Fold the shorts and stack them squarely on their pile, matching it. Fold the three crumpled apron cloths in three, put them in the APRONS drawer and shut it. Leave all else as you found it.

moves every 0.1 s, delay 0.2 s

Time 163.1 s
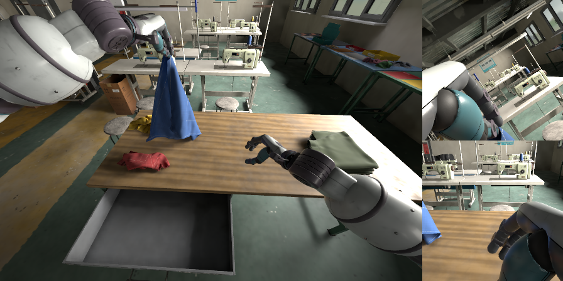C545 R542617349447580529525482595050t521523653i530593655m505593655e649607236 L460535407514579559483561423000t518444652i530435655m503438656e355550297 E500545

R509498496503505507500 L532483479502490500500e529488529
R506500497502504506500 L526490483501492501500e526491525
R504499499501503504500 L520493488501494501500
L511496494
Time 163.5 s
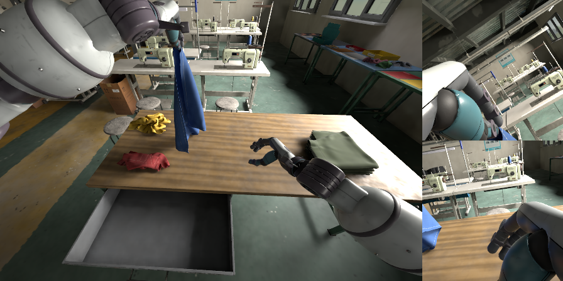C545 R545616347440572536534483592050t521523653i530593655m505593655e650607225 L473527398506577564495564424000t518444652i530435655m503438656e365546308 E500545

R500500500
hold
hold
hold
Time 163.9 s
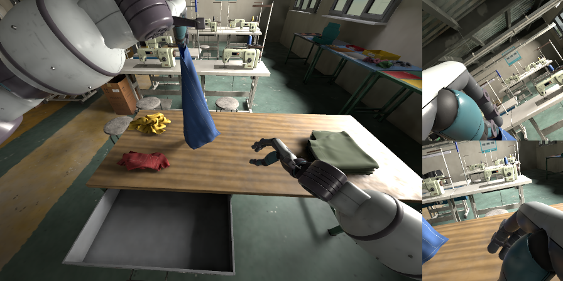C545 R546616347439570537536483592050t521523653i530593655m505593655e649608222 L476525396503576565498565424000t518444652i530434655m503438656e370544313 E500545

hold
hold
hold
hold
